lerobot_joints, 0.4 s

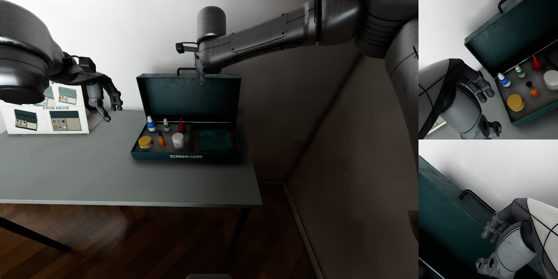R joints 116 38 -103 93 68 -53 85, 763 34 289, 20 3 -98, 97 14 20, 34, tips 14 26 134, 26 75 135, 7 76 135, -11 43 72. L joints 131 93 -119 139 75 -61 78, 538 296 275, 1 -1 -100, -100 -5 -1, 42, tips 14 -21 134, 26 -80 135, 7 -79 135, -11 -44 71. Torso joints 667. Base. Head 0 42. Camera 138 2 523, 74 0 -67, 0 -100 0
{"right_j1.pos": 116.4, "right_j2.pos": 38.0, "right_j3.pos": -103.2, "right_j4.pos": 92.8, "right_j5.pos": 68.2, "right_j6.pos": -53.5, "right_j7.pos": 85.5, "right_grip.pos": 33, "right_thumb_x.pos": 14.5, "right_thumb_y.pos": 25.6, "right_thumb_z.pos": 133.9, "right_index_x.pos": 25.6, "right_index_y.pos": 75.4, "right_index_z.pos": 135.1, "right_middle_x.pos": 6.9, "right_middle_y.pos": 75.7, "right_middle_z.pos": 135.3, "right_ring_x.pos": -10.7, "right_ring_y.pos": 43.4, "right_ring_z.pos": 71.5, "left_j1.pos": 131.4, "left_j2.pos": 92.7, "left_j3.pos": -119.0, "left_j4.pos": 139.3, "left_j5.pos": 75.5, "left_j6.pos": -61.4, "left_j7.pos": 77.5, "left_grip.pos": 40, "left_thumb_x.pos": 13.8, "left_thumb_y.pos": -21.4, "left_thumb_z.pos": 133.8, "left_index_x.pos": 25.6, "left_index_y.pos": -79.7, "left_index_z.pos": 135.2, "left_middle_x.pos": 6.9, "left_middle_y.pos": -79.4, "left_middle_z.pos": 135.0, "left_ring_x.pos": -10.8, "left_ring_y.pos": -43.7, "left_ring_z.pos": 71.3, "t1.pos": 667.4, "forward.pos": 0.0, "left.pos": 0.0, "turn_left.pos": 0.0, "pan.pos": 0.0, "tilt.pos": 42.0}

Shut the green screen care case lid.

{"right_j1.pos": 117.7, "right_j2.pos": 25.1, "right_j3.pos": -104.1, "right_j4.pos": 71.0, "right_j5.pos": 72.5, "right_j6.pos": -55.4, "right_j7.pos": 82.4, "right_grip.pos": 33, "right_thumb_x.pos": 14.7, "right_thumb_y.pos": 25.7, "right_thumb_z.pos": 133.9, "right_index_x.pos": 25.5, "right_index_y.pos": 75.8, "right_index_z.pos": 135.3, "right_middle_x.pos": 6.9, "right_middle_y.pos": 75.9, "right_middle_z.pos": 134.9, "right_ring_x.pos": -10.7, "right_ring_y.pos": 43.4, "right_ring_z.pos": 71.0, "left_j1.pos": 132.9, "left_j2.pos": 93.9, "left_j3.pos": -118.8, "left_j4.pos": 139.3, "left_j5.pos": 77.2, "left_j6.pos": -64.2, "left_j7.pos": 77.5, "left_grip.pos": 41, "left_thumb_x.pos": 14.1, "left_thumb_y.pos": -21.4, "left_thumb_z.pos": 133.8, "left_index_x.pos": 25.5, "left_index_y.pos": -80.7, "left_index_z.pos": 134.8, "left_middle_x.pos": 6.9, "left_middle_y.pos": -79.4, "left_middle_z.pos": 135.0, "left_ring_x.pos": -10.8, "left_ring_y.pos": -43.7, "left_ring_z.pos": 71.4, "t1.pos": 667.1, "forward.pos": 0.0, "left.pos": 0.1, "turn_left.pos": 0.0, "pan.pos": 0.0, "tilt.pos": 41.8}
